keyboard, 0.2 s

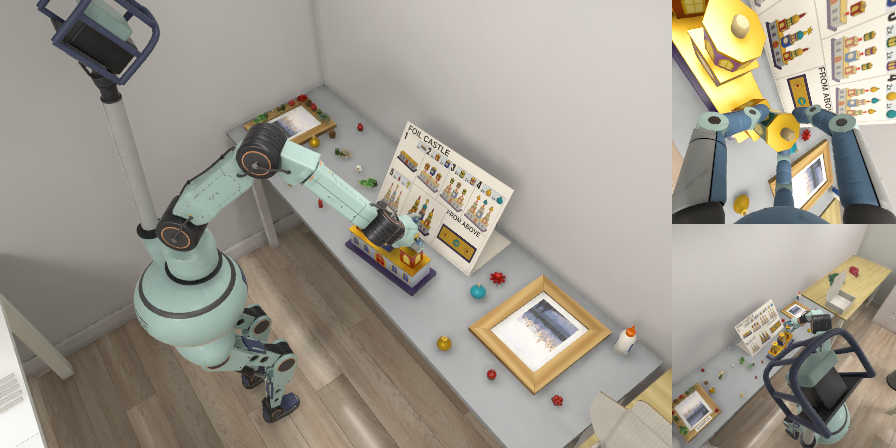R 91 1271 1045, 36 77 53, 93 -32 -18, 34, tips 0 -28 146, 17 9 145, -25 14 145. Base. Camera 1474, -8 75 65, 99 10 0

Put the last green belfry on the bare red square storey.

> w1 q8 x15
